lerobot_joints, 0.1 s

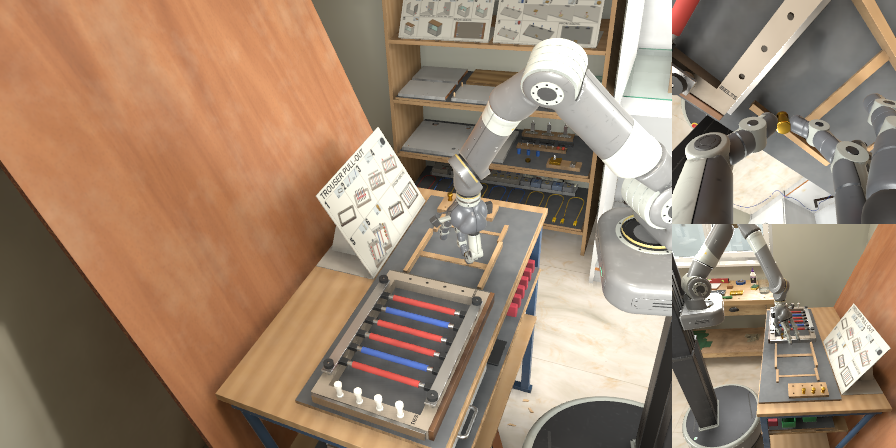R joints -22 35 -43 127 33 36 2, 469 -126 979, 3 -5 -100, 45 -89 6, 10, tips 0 -19 175, 30 94 176, 0 15 177, -30 94 176. Torso joints 878. Base. Camera 372 1226 2060, 26 -78 -58, -97 -23 -12
{"j1.pos": -22.5, "j2.pos": 34.6, "j3.pos": -43.1, "j4.pos": 127.3, "j5.pos": 33.5, "j6.pos": 35.6, "j7.pos": 1.5, "grip.pos": 7, "thumb_x.pos": 0.0, "thumb_y.pos": -18.6, "thumb_z.pos": 175.0, "index_x.pos": 30.3, "index_y.pos": 94.3, "index_z.pos": 176.5, "middle_x.pos": 0.0, "middle_y.pos": 15.1, "middle_z.pos": 177.3, "ring_x.pos": -30.3, "ring_y.pos": 94.0, "ring_z.pos": 175.9, "t1.pos": 877.7, "forward.pos": 0.0, "left.pos": 0.0, "turn_left.pos": 0.0}

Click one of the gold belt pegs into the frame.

{"j1.pos": -28.7, "j2.pos": 34.8, "j3.pos": -42.8, "j4.pos": 127.8, "j5.pos": 33.9, "j6.pos": 35.5, "j7.pos": 7.4, "grip.pos": 0, "thumb_x.pos": 0.0, "thumb_y.pos": 7.1, "thumb_z.pos": 162.7, "index_x.pos": 30.3, "index_y.pos": 94.1, "index_z.pos": 176.5, "middle_x.pos": 0.0, "middle_y.pos": -21.0, "middle_z.pos": 157.3, "ring_x.pos": -30.3, "ring_y.pos": 94.1, "ring_z.pos": 175.8, "t1.pos": 877.8, "forward.pos": 0.0, "left.pos": 0.0, "turn_left.pos": 0.0}
